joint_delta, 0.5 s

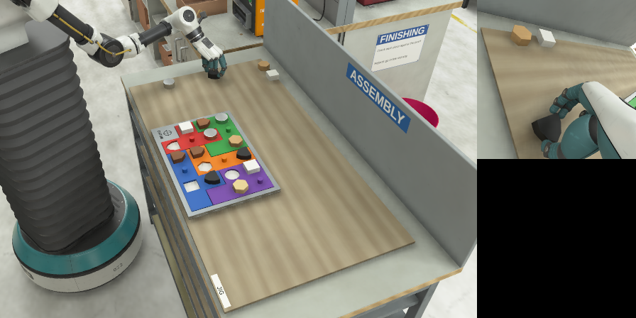R joints 30 6 64 -30 -83 74, 539 -381 38, 0 1 -100, 25 -97 -1, 41, tips 15 19 124, 24 75 126, 6 75 125, -10 40 66, -22 39 59. Torso joints 449. Base. Camera -551 -1486 1021, 55 49 -68, 67 -74 0

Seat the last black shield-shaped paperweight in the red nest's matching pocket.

R497500499497508499481t501513498i499492499m500494499r500500497l501500498 B500500500
